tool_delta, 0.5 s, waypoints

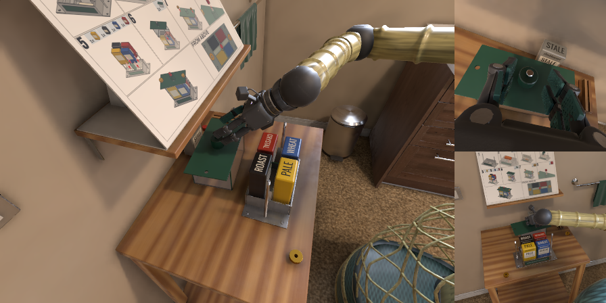R -29 411 494, -74 64 20, 27 0 96, 53. Camera 581, -5 71 70, 100 7 0

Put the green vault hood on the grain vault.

R498500552500500500516
